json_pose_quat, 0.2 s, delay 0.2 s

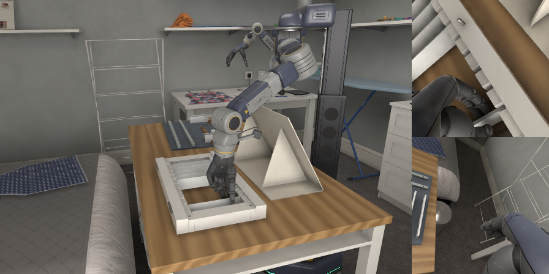R 399 -379 328, 0 0 -100, 100 0 0, 96, tips 15 -12 123, 21 106 124, 4 106 125, -13 107 122, -28 104 102. L 202 712 33, -29 49 -83, -50 66 56, 15, tips 15 -32 125, 24 -62 126, 7 -61 125, -10 -40 60, -21 -39 54. Base. Camera 32 1495 490, 28 -91 -31, -96 -29 -2
{"right": {"position": [0.399, -0.379, 0.328], "rotation": [0.001, 0.707, 0.707, 0.001], "gripper": 0.096, "thumb": [0.015, -0.012, 0.123], "index": [0.021, 0.106, 0.124], "middle": [0.004, 0.106, 0.125], "ring": [-0.013, 0.107, 0.122], "little": [-0.028, 0.104, 0.102]}, "left": {"position": [0.202, 0.712, 0.033], "rotation": [0.064, 0.296, -0.908, -0.288], "gripper": 0.015, "thumb": [0.015, -0.032, 0.125], "index": [0.024, -0.062, 0.126], "middle": [0.007, -0.061, 0.125], "ring": [-0.010, -0.040, 0.060], "little": [-0.021, -0.039, 0.054]}, "base": [0.000, 0.000, 0.000]}

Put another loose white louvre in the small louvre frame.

{"right": {"position": [0.398, -0.379, 0.328]}, "left": {"position": [0.209, 0.701, 0.052], "gripper": 0.014, "thumb": [0.015, -0.032, 0.124], "ring": [-0.010, -0.040, 0.063], "little": [-0.021, -0.039, 0.057]}}
